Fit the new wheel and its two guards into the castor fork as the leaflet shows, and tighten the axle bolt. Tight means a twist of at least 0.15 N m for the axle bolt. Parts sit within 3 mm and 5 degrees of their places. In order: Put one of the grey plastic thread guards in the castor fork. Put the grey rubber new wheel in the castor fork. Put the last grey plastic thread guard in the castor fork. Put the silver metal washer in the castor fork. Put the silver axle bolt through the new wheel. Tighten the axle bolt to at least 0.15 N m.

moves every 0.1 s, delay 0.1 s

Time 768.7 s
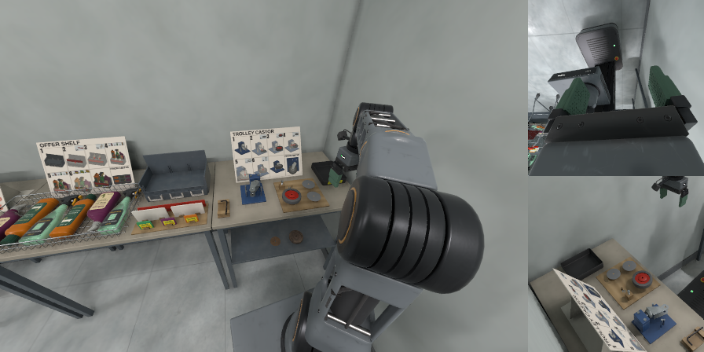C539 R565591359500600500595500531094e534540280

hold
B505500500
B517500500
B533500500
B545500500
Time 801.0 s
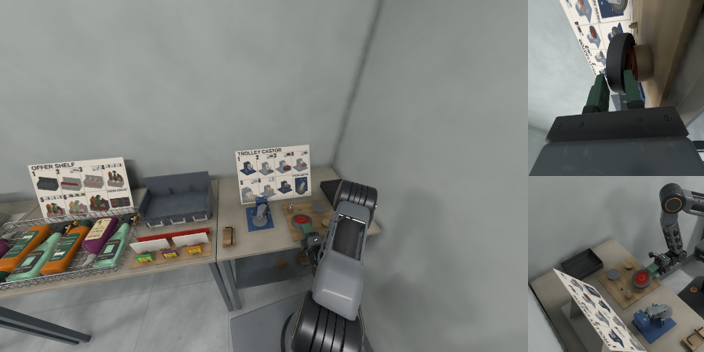C539 R546675374480500598500600500026e563591338

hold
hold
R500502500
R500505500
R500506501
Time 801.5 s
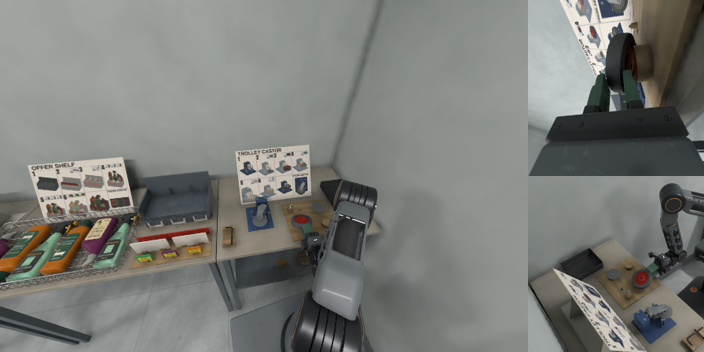C539 R546675374480500598500600500024e563592338

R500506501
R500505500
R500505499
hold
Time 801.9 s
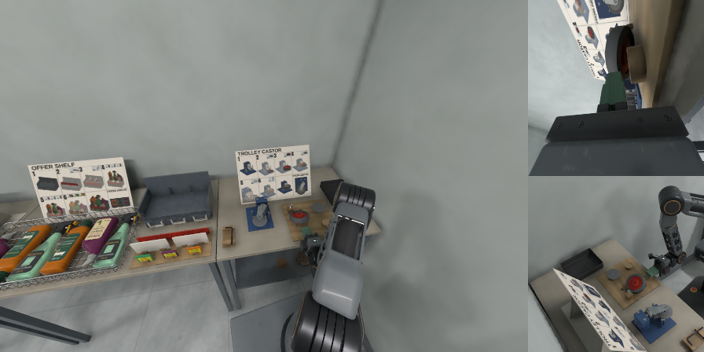C539 R546677374480500598500600500000e563594339

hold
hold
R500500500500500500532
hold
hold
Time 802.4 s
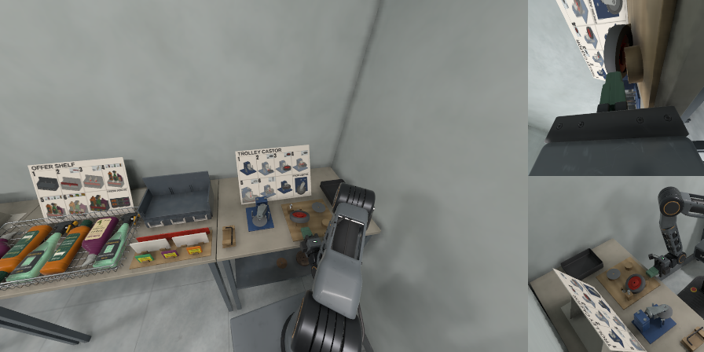C539 R546678374480500598500600500000e563595339

hold
hold
hold
hold
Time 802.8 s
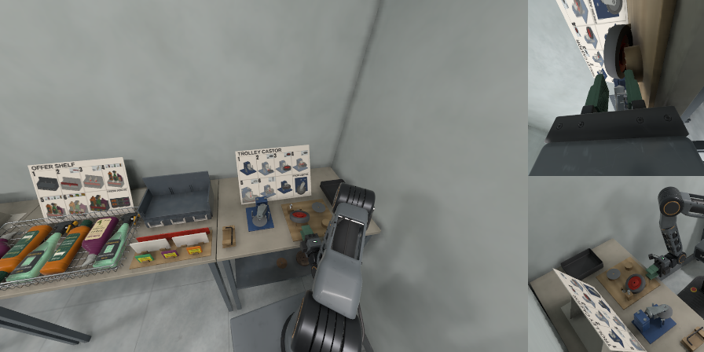C539 R546678374480500598500600500032e563595339

hold
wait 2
R499499502496501500500
R499498505492502499500
R499497506490502499500
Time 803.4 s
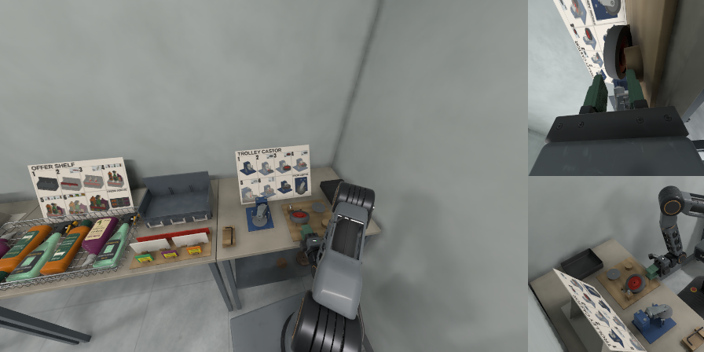C539 R546678374481502598500600498032e562594339

R499497505490502499500
R499497506490503499500
R498496508491503499500
R498496509492502500500
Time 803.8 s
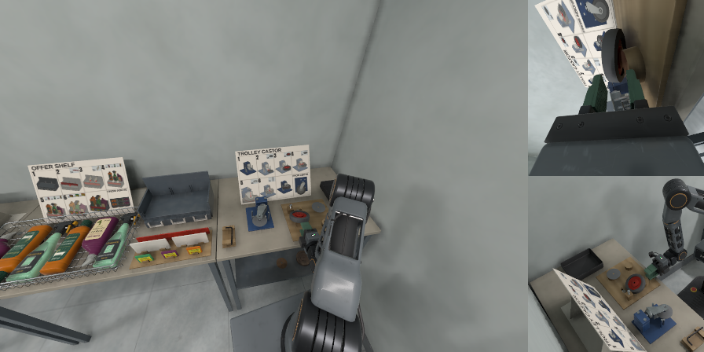C539 R546677376484518597501598482033e558585337

R498495510492502500497
R498494511492502499500
R498493512493502499500
R498493513494502500500
